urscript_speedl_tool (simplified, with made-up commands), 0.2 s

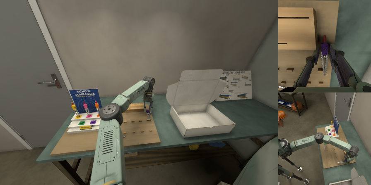R 72 516 591, 1 99 -11, 99 0 12, 30. Base. Camera 565, 0 51 86, 100 0 0

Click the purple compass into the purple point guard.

speedl(in_tool([0.003, 0.001, 0.035, 0.00, 0.00, 0.00]), a=5)
rq_move(192)
set_base([0.000, 0.000, 0.00])
